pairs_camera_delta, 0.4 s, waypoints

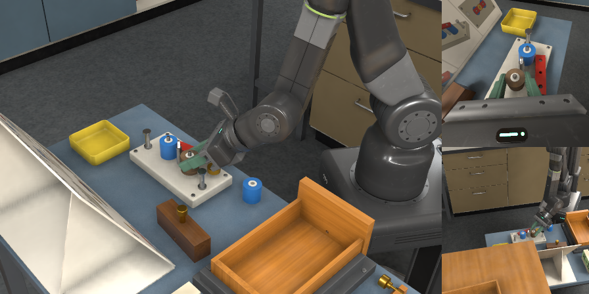R -61 24 1154, -71 34 61, 36 -57 74, 37. Camera 1641, 1 -78 -62

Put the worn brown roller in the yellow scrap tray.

position x=-7 y=-52 z=-36 rotation rx=+0.2 ry=+0.1 rz=+0.2 grip=-9
